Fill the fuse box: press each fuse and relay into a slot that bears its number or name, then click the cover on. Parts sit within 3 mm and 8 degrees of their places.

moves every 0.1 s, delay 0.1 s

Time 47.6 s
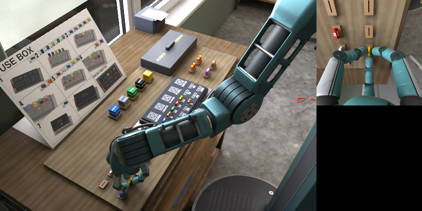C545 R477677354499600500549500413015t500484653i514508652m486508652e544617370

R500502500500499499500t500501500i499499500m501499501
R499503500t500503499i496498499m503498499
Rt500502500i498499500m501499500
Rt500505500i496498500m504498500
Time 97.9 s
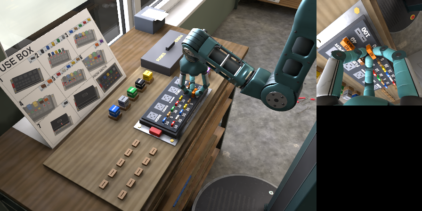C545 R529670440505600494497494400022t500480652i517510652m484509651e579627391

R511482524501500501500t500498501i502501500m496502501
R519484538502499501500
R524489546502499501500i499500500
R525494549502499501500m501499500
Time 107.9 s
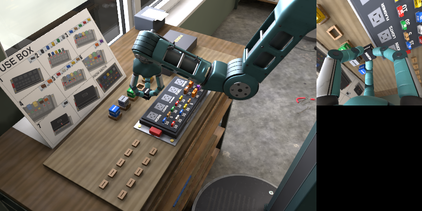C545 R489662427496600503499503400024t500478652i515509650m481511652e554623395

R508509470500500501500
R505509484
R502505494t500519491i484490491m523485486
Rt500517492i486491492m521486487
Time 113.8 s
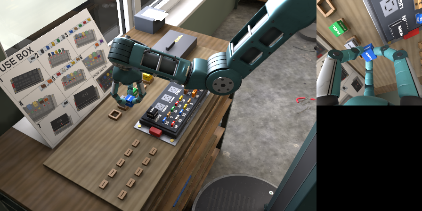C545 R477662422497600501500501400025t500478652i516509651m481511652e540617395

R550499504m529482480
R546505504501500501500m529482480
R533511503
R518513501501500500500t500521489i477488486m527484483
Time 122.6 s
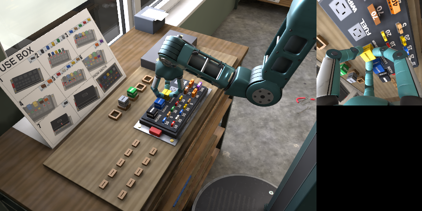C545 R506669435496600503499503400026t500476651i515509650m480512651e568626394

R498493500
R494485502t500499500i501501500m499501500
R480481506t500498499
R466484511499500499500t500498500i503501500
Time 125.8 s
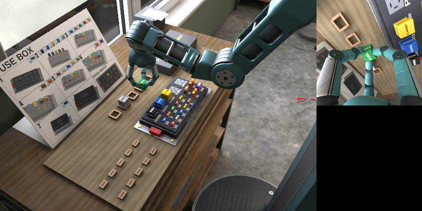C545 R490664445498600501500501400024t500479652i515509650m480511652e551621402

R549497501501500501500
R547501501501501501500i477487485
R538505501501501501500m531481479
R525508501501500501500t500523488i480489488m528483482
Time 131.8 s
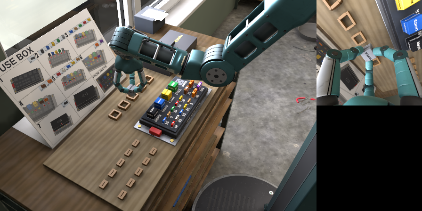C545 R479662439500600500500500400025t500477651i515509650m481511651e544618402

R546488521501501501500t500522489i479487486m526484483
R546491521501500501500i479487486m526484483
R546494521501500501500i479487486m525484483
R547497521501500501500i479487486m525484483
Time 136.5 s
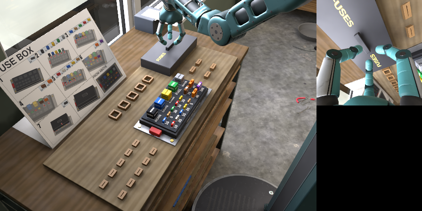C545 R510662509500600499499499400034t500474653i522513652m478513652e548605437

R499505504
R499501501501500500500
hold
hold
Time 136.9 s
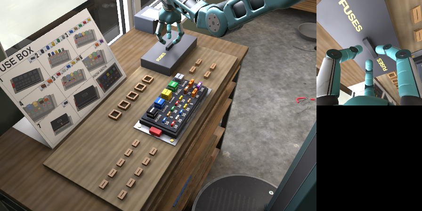C545 R510664512500600500499500400034t500474653i522513652m478513652e547602440

R500507500
R500512500
R500514499
R500512500
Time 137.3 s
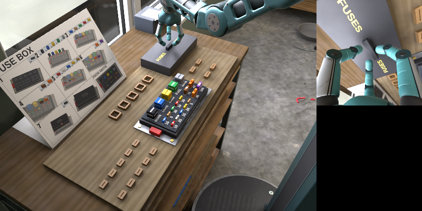C545 R510667513500600500500500400034t500474653i522513652m478513652e546602441

R500508500
hold
hold
Rt500503500i498499500m502499500
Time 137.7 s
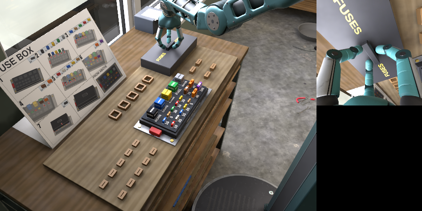C545 R510670513500600500500500400034t500475653i522513652m478513652e546601441

Rt500505500i497498500m504498500
Rt500506500m504497500
R500501499t500506500i496498501m504497500
Rt500506500i496498501m504497500
Rt500506500i496498500m504497500
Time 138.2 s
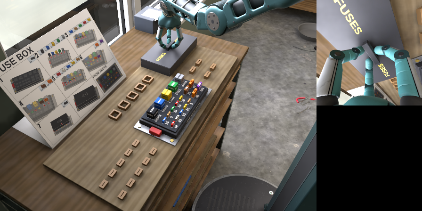C545 R510670513500600500500500400024t500481653i518511653m483510653e546601441

Rt500506500i495497500m505497500
Rt500507499i497498499m501500499
Rt500508499i499499499m500500499
Rt500508499
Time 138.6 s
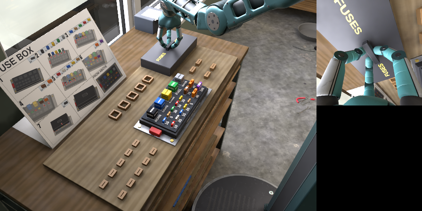C545 R510670513500600500500500400018t500486654i518510653m485509652e546601441

Rt500508498
Rt500509498
Rt500509495i491495496m506497497
Rt500518490i480488489m517490490
Rt500525484i470483480m526485482
Rt500526483i468482477m524486483
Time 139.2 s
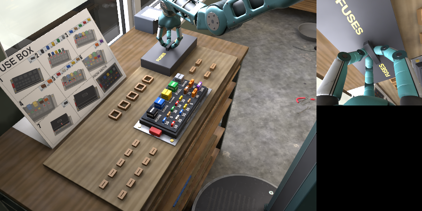C545 R510670513500600500500500400010t500490653i517510653m491505649e546601441

R500499499t500524484
R500490499i468482478
R500478498t500520487i471483481m518490487
R500465490t500516490i474485484m513492490
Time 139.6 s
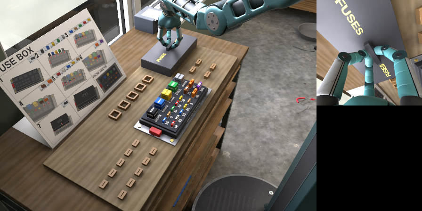C545 R510669512500600500500500400007t500493651i518510653m493504648e546602441

R500458478t500515491i476486486m512493492
R500462464t500517489i473484483m514492489
R500472452t500520487i470483480m517490487
R501481446499500499500t500522485i468481477m519489484
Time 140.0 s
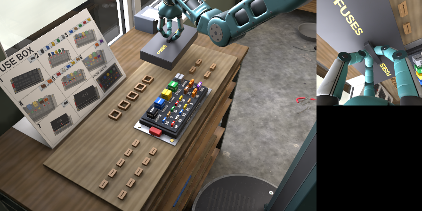C545 R510654504499600501499501400007t500493651i518511653m493504648e549608433

R501485444498501498500t500522486
R501489444497501498500
R500492443497501498500m519489485
R501495443497501498500
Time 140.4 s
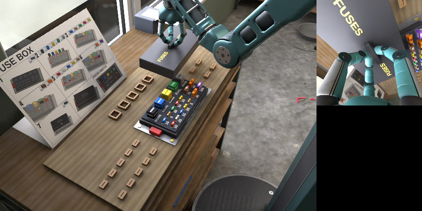C545 R510647478501600499499499400006t500493651i518511653m494504648e552618417

R501497443497501498500
R501499442497501498500
R500502442497501498500
R500506444
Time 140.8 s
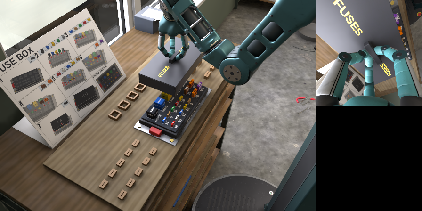C545 R511646456503600496497496400006t500493651i518511653m494504648e555621408

R501510448498500498500
R501513461498500499500
R500514476
R500509490
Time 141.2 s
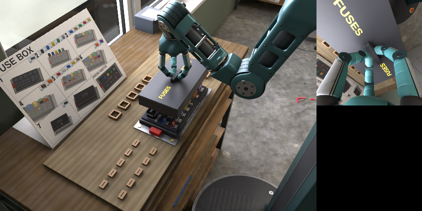C545 R511651434504600494497494400006t500493651i518511653m494504648e562625398

hold
hold
hold
R500507500500501499500
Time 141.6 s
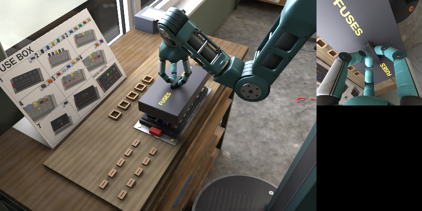C545 R511653433504600493497493400006t500493651i518511653m494504648e562625397

R501515500
R501519500501501499500
R500518500501501500500
R500514500
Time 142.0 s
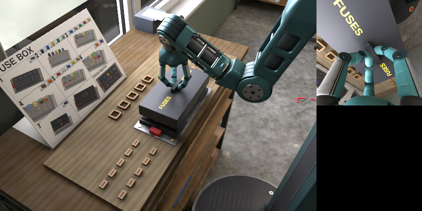C545 R511659433506600494495494400006t500493651i518511653m494504648e564626396

R500510500
R500507500
R500506500
R500504500
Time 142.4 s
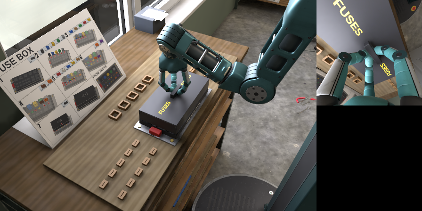C545 R511663433505600494495494400006t500493651i518511653m494504648e566626396

hold
hold
R500505500
R500507500
R500510500
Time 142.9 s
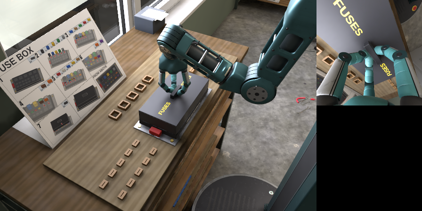C545 R511664433505600495495495400006t500494651i518511653m494503648e566626396

R500512500
R500513500
R500514500
hold
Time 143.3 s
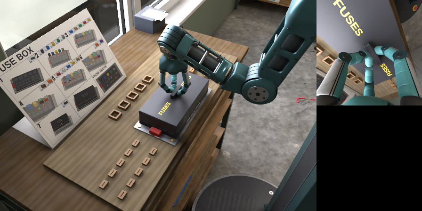C545 R511664433505600495495495400006t500494651i519511653m494503647e566626396

R500513499
R500508499
R500503499
R500499499
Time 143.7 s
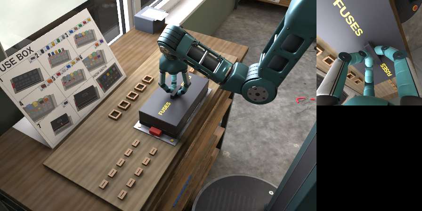C545 R511664433505600495495495400006t500494651i519511652m494503647e566626396

R500496499
hold
R500496500
hold
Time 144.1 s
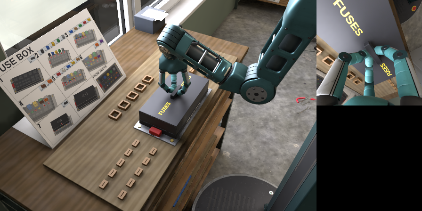C545 R511664433505600494495495400006t500494651i519511653m494503648e566626396

hold
R500498500t500517488i470483481m515491488
R500500500t500501496i484491491m502499497
Rt500483500i501501498m486508503
Rt500477502i507504500m480512505
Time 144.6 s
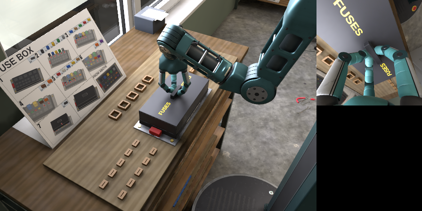C545 R511664433505600494495495400007t500493651i519511653m494503647e566626396

Rt500476503i509505500m478513506
R500498500i508505500m487507503
R501492500t500490501i503502500m496503501
R501483499500500500500t500496500
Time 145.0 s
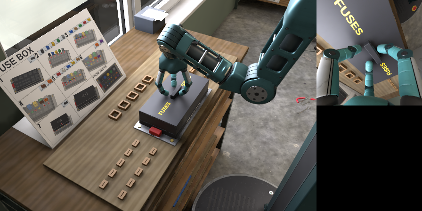C545 R511663433505600494495495400046t500468653i527516652m473516653e565626396

R504472498502500503500t500502500
R509464495504500506500t500504500
R518464490505500509500t500504500
R524470486506500511500
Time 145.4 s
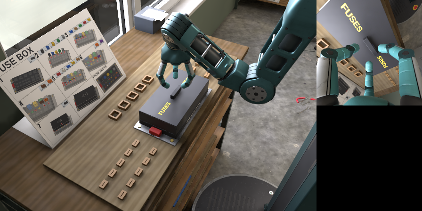C545 R513652432501600497495497400046t500468653i527516652m473515653e566626395

R524481486506500511500i499500500
R519489489505500510500
R510496494503500506500
hold
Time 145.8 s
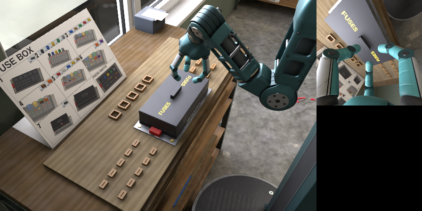C545 R522642427483598507495506400044t500470653i526515652m473515653e581627390

R499501500
hold
hold
hold
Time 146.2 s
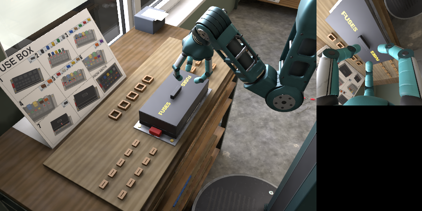C545 R522643427483598507495506400044t500470653i526515652m473515653e581627390

hold
hold
hold
hold
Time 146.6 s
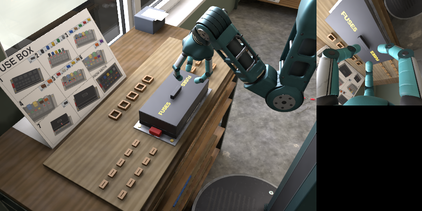C545 R522643427483598507495506400044t500470653i526515652m473515653e581627390

hold
hold
hold
hold
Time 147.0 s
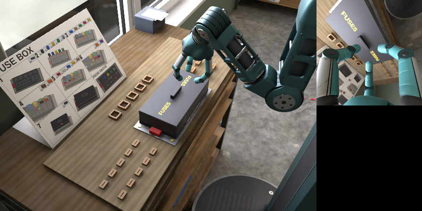C545 R522643427483598507495506400044t500470653i526515652m473515653e581627390

hold
hold
hold
hold
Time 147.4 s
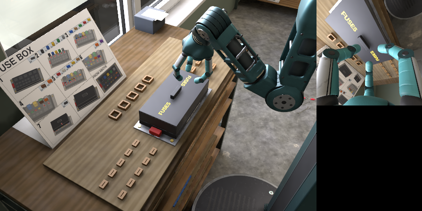C545 R522643427483598507495506400044t500470653i526515652m473515653e581627390

done
